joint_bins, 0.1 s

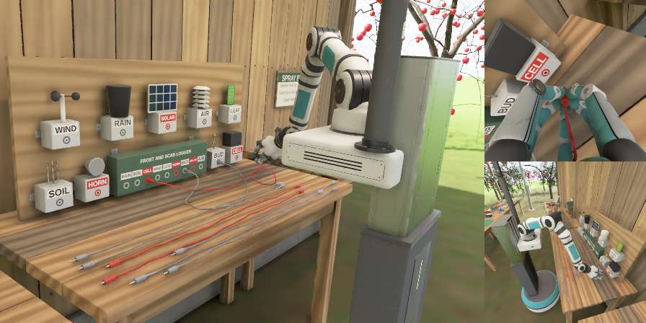R joints 43 62 91 123 34 36, 659 -403 72, 79 -11 -60, -57 22 -79, 5, tips 0 -15 143, 12 -2 145, 6 7 142, -5 6 142, -9 -3 145. Torso joints 766. Base. Camera -370 1099 514, 58 -78 -25, -79 -60 6

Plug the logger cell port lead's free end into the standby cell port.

131 138 118 121 146 121 29 128 128 128 128 128 128 128 128 128 128 128 128 128 128 128 128 128 128 128
